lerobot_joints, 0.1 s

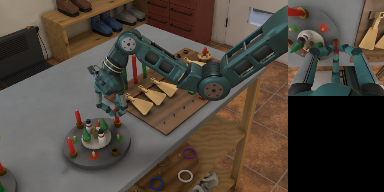R joints -50 36 88 15 -89 159, 397 416 82, -1 -2 -100, -26 -97 2, 7, tips 0 -11 152, 11 6 152, -10 6 152. Torso joints 636. Base. Camera -298 685 690, 70 -38 -60, -51 -86 -5
{"j1.pos": -49.7, "j2.pos": 36.0, "j3.pos": 88.4, "j4.pos": 15.5, "j5.pos": -88.8, "j6.pos": 159.5, "grip.pos": 5, "thumb_x.pos": 0.0, "thumb_y.pos": -11.5, "thumb_z.pos": 151.7, "index_x.pos": 10.8, "index_y.pos": 6.2, "index_z.pos": 152.1, "middle_x.pos": -10.5, "middle_y.pos": 6.1, "middle_z.pos": 152.0, "t1.pos": 635.6, "forward.pos": 0.0, "left.pos": 0.0, "turn_left.pos": 0.0}

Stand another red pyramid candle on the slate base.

{"j1.pos": -49.6, "j2.pos": 35.6, "j3.pos": 87.3, "j4.pos": 15.5, "j5.pos": -87.7, "j6.pos": 159.1, "grip.pos": 8, "thumb_x.pos": 0.0, "thumb_y.pos": 8.3, "thumb_z.pos": 139.8, "index_x.pos": -14.6, "index_y.pos": -8.4, "index_z.pos": 132.8, "middle_x.pos": 15.5, "middle_y.pos": -6.9, "middle_z.pos": 134.0, "t1.pos": 635.3, "forward.pos": 0.0, "left.pos": 0.0, "turn_left.pos": 0.0}
